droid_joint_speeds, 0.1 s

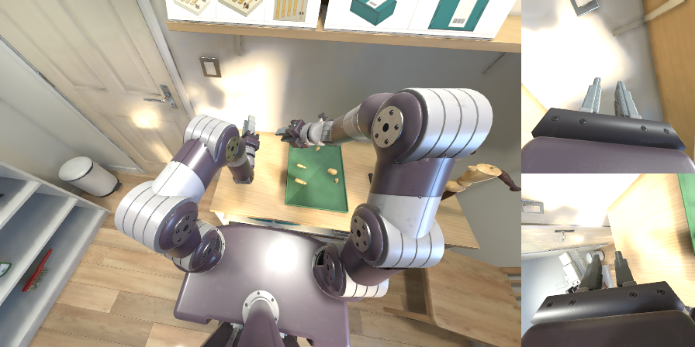R joints -8 15 13 117 -81 -34 -63, 492 1 304, 47 63 -62, -7 -67 -74, 26. L joints -16 4 68 97 20 -92 -126, 527 134 324, 98 7 21, -13 -55 83, 27. Torso joints 761. Base. Camera 9 11 802, 51 8 -85, 15 -99 0

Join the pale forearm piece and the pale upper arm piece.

[-0.21, 0.39, 0.30, -0.53, 1.19, 1.07, -0.09, 0.73, 0.00, 0.00, 0.00, 0.00, 0.00, 0.00, 0.00, 0.71, 0.000, 0.000, 0.000, 0.00]
